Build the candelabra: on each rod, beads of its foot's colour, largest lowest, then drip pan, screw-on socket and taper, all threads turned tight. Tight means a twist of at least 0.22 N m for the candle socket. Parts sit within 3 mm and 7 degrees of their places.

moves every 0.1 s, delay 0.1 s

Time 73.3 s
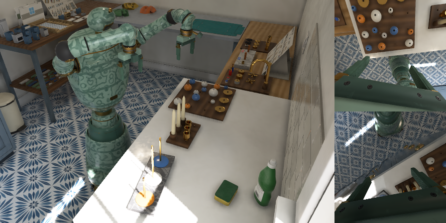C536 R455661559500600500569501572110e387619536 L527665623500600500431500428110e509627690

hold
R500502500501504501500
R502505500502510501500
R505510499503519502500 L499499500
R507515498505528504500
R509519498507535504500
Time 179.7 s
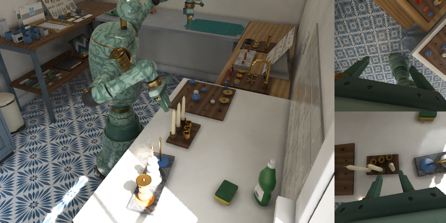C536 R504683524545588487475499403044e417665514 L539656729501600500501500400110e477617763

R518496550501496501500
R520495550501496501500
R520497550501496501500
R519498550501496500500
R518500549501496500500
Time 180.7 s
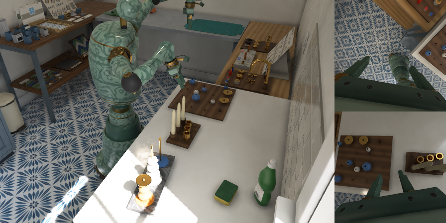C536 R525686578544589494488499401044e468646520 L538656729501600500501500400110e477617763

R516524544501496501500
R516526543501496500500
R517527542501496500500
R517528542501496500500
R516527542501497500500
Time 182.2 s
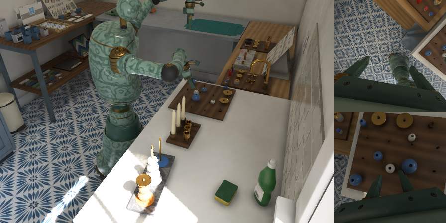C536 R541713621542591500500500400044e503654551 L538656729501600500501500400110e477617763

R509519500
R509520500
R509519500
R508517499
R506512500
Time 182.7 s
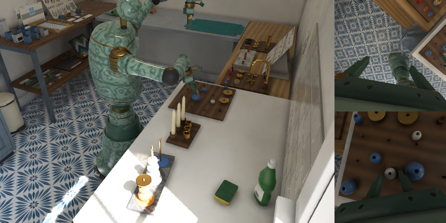C536 R546723621542591500500500400044e504661552 L538656729501600500501500400110e477617763

R503508500
R501503500
hold
hold
R499500500500500500486
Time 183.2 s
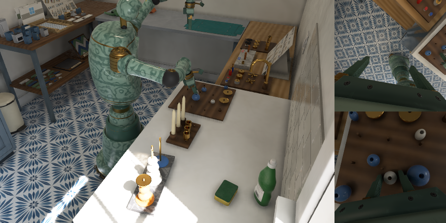C536 R548726621542591500500500400044e504662553 L538656729501600500501500400110e477617763

R500500500
hold
hold
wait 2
R499489500
R499478498
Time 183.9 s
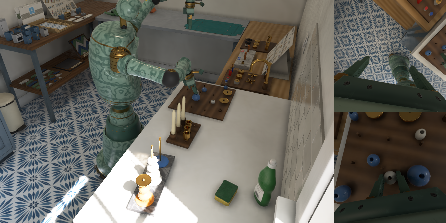C536 R548726621542591500500500400033e504661553 L538656729501600500501500400110e477617763

R496469491
R491466481500501500500
R485473469
R481483458500502500500
R479488454500503500500
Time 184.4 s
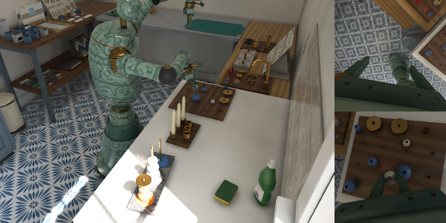C536 R543711611543590499499500400033e495654540 L538656729501600500501500400110e477617763

R478489453
R478489453500502501500
R478489453500503501500
R478488453499503500500
R478488453499502500500
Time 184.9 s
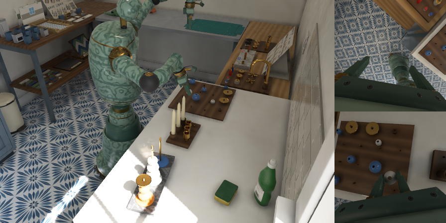C536 R531705585542591498494501400033e471653521 L538656729501600500501500400110e477617763

R478489453499502500500
R478489453500503500500
R479488453500503501500
R479488453499502501500
R479489452499502500500
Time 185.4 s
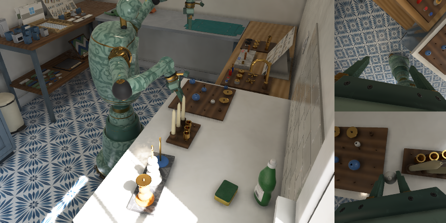C536 R520699560542591496490501400033e441657512 L538656729501600500501500400110e477617763

R478489453499503500500e451513500
R478489454499503500500e457514504 Le500502500
R479488453500503500500e461512506
R479488453e465508507
R478489453499502501500e471507507
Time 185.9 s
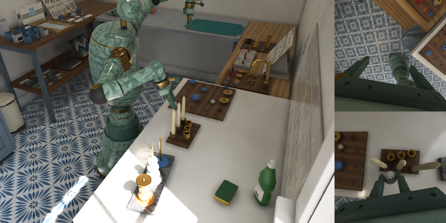C536 R508692534542590495486501401033e417663514 L538656729501600500501500400110e477617763

R478489453499503501500e476506506
R479488453499503500500
R480488453499503500500
R480488453499503500500
R481488453499503500500e492497503
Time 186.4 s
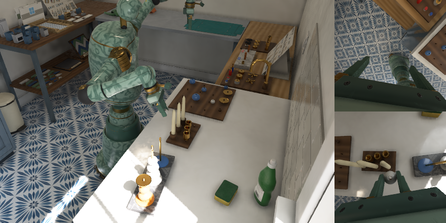C536 R497686508542591492482500402033e406664518 L538656729501600500501500400110e477617763

R482488452500503501500e497496501
R483488451e501492499
R485488451499502500500e504491498
R487488451499503500500e509491496
R488488451e515490494
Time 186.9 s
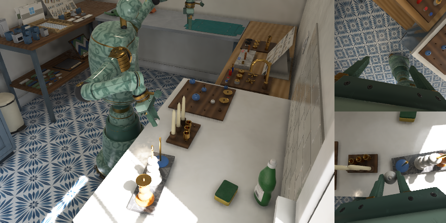C536 R487680482542591491478501402033e407660517 L538656729501600500501500400110e477617763

R489488450499502500500
R489488450499503500500
R490488453498503501500
R492490458498503501500
R495493469
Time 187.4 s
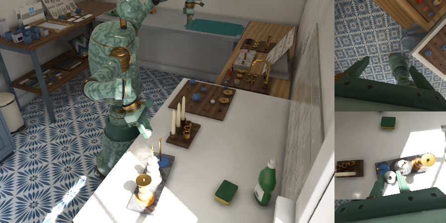C536 R481674455541591490474501403033e419652514 L538656729501600500501500400110e477617763

R496495479
R498497489
hold
R501500499
hold
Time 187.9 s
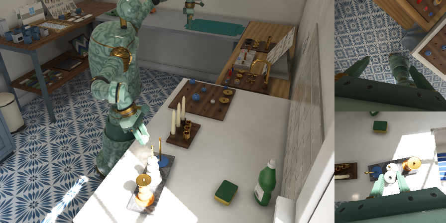C536 R480672448541591488473500404033e425650513 L538656729501600500501500400110e477617763

hold
R509500498
R517502495
R517504495
R512504497
